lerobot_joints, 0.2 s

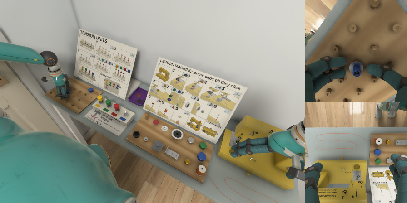R joints -54 104 91 105 -71 101 112, 355 -467 245, 0 0 -100, 0 100 0, 126, tips 0 -75 146, 12 74 147, -12 74 147. L joints 110 101 -116 107 -81 58 60, 413 463 8, 0 0 -100, 80 60 0, 34, tips 0 26 129, 12 -25 131, -12 -25 131. Torso joints 424. Base. Camera 78 -225 656, 61 25 -75, 44 -90 6
{"right_j1.pos": -53.8, "right_j2.pos": 103.6, "right_j3.pos": 91.0, "right_j4.pos": 104.9, "right_j5.pos": -70.9, "right_j6.pos": 101.2, "right_j7.pos": 111.8, "right_grip.pos": 100, "right_thumb_x.pos": 0.0, "right_thumb_y.pos": -74.9, "right_thumb_z.pos": 145.6, "right_index_x.pos": 11.5, "right_index_y.pos": 73.6, "right_index_z.pos": 146.7, "right_middle_x.pos": -11.5, "right_middle_y.pos": 73.6, "right_middle_z.pos": 146.7, "left_j1.pos": 110.0, "left_j2.pos": 100.9, "left_j3.pos": -115.8, "left_j4.pos": 106.6, "left_j5.pos": -81.5, "left_j6.pos": 57.8, "left_j7.pos": 59.5, "left_grip.pos": 27, "left_thumb_x.pos": 0.0, "left_thumb_y.pos": 26.3, "left_thumb_z.pos": 129.5, "left_index_x.pos": 11.5, "left_index_y.pos": -24.8, "left_index_z.pos": 130.7, "left_middle_x.pos": -11.5, "left_middle_y.pos": -25.2, "left_middle_z.pos": 130.7, "t1.pos": 423.9, "forward.pos": 0.0, "left.pos": 0.0, "turn_left.pos": 0.0}

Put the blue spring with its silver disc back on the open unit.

{"right_j1.pos": -53.7, "right_j2.pos": 103.6, "right_j3.pos": 91.0, "right_j4.pos": 104.9, "right_j5.pos": -70.9, "right_j6.pos": 101.2, "right_j7.pos": 111.8, "right_grip.pos": 100, "right_thumb_x.pos": 0.0, "right_thumb_y.pos": -74.9, "right_thumb_z.pos": 145.6, "right_index_x.pos": 11.5, "right_index_y.pos": 73.6, "right_index_z.pos": 146.8, "right_middle_x.pos": -11.5, "right_middle_y.pos": 73.6, "right_middle_z.pos": 146.8, "left_j1.pos": 110.0, "left_j2.pos": 100.9, "left_j3.pos": -115.6, "left_j4.pos": 106.6, "left_j5.pos": -81.5, "left_j6.pos": 58.0, "left_j7.pos": 59.6, "left_grip.pos": 21, "left_thumb_x.pos": 0.0, "left_thumb_y.pos": 19.2, "left_thumb_z.pos": 129.5, "left_index_x.pos": 11.5, "left_index_y.pos": -19.8, "left_index_z.pos": 130.7, "left_middle_x.pos": -11.5, "left_middle_y.pos": -20.2, "left_middle_z.pos": 130.8, "t1.pos": 423.8, "forward.pos": 0.0, "left.pos": 0.0, "turn_left.pos": 0.0}
